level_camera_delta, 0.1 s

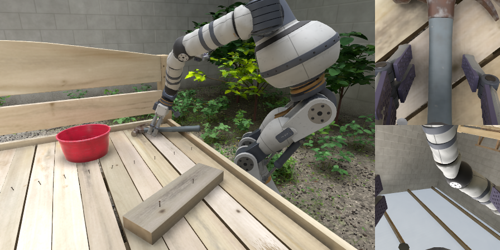R 13 77 1212, -41 7 -91, 89 24 -38, 120. L -168 429 1154, -41 91 5, 18 2 98, 61. Camera 470, 0 33 94, 100 1 0

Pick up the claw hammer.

R499500500 L499505501502501500460
